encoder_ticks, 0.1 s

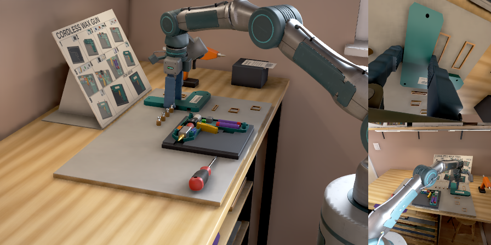R joints 33 60 44 -6 73 150, 654 -439 30, 0 -11 -99, -3 -99 11, 59. Torso joints 116. Base. Camera 201 1349 628, 22 -91 -35, -97 -25 5
2428,2729,2550,1984,2873,3754,59,116,0,0,2048

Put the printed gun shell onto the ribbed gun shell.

2427,2731,2547,1984,2875,3754,19,116,0,0,2048
